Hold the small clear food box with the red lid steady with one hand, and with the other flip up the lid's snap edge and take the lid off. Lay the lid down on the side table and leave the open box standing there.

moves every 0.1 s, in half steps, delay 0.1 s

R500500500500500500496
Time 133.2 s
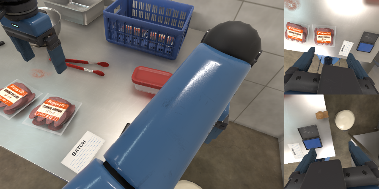C550 R535588302500600500592500462094e485540240 L444573338500600500592500462094e391537283

R495500507507506505500 L510498508503506494500
R489498521517516509491 L522496521508514488500
R486498529524522511500 L530494527512520484500
R486498532526524511496 L531494528512520484500
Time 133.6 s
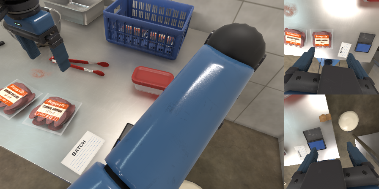C550 R534588305496600508589507455085e485540240 L447573341506600503589496455094e391537283

R487496531525526512500 L531494528512520484500
R487496531526526514495 L531494528514522482500
R486496532526524514500 L531494528514522482500
R486496532525524512496 L533494527511520482500
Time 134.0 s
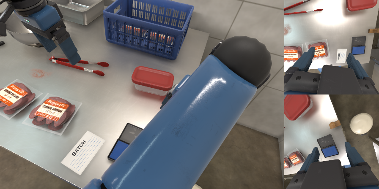C550 R531588312490595529577526442076e484541236 L454571347520597511580490440094e391537284

R487496531526524511500 L533492527511520482500
R489496529526524511495 L531492528514520482500
R490494531525524512500 L531492528514520482500
R487494531526524514496 L533492527512522481500
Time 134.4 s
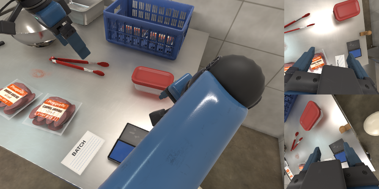C550 R528586320489585551560546435067e481544231 L462570354537592515566486426094e391536286

R487494531528524513500 L533492527511522482500
R489496529526524511495 L531494525512520484500
R490494531525524512500 L531492525514520482500
R490494528525524512496 L533492527514520482500
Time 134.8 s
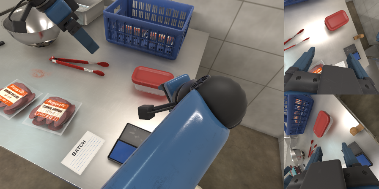C550 R525586326492574566545562436058e477545228 L469569360549586516553485416094e391535289

R490494528526524511500 L533492527511520482500
R490494528526524511495 L530492524511520482500
R492492529525524512500 L529490525514520482500
R490492528525524512496 L530492524514522482500
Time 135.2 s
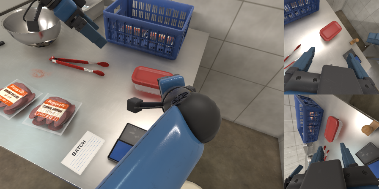C550 R524584333499560580527577443049e473546224 L476567365563577514537487408094e392532293

R492492527528524513500 L531490525511522482500
R492494527528524513495 L531490525511520482500
R492494527525524512500 L530490524512520484500
R492494527525524512496 L530492524512520484500
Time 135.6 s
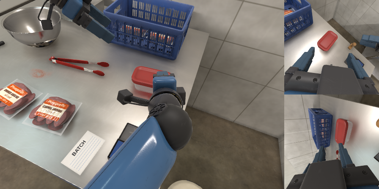C550 R522583340511541590507590458040e469547222 L484565372575565509518493402094e395526300

R493492525526524511500 L530492524514520482500
R493492525526524511500 L530492524514522482500
R494494517519518509500 L520492517508516488500
L508494506503506494500
